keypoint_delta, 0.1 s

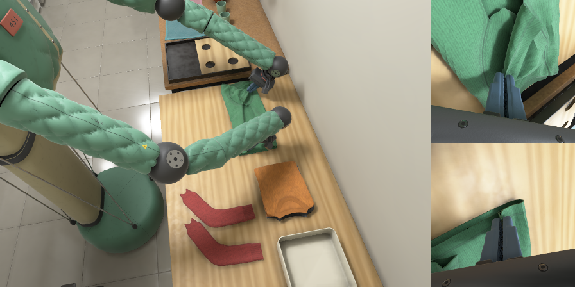R 71 1048 675, -55 83 -8, -82 -56 -13, 3. L 101 1035 1000, -52 83 20, -78 -55 30, 2. Base. Camera 1073, -5 83 56, 100 6 0

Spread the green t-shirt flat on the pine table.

R502500499503503501496498500 L504501501497497502504502499 B500500500
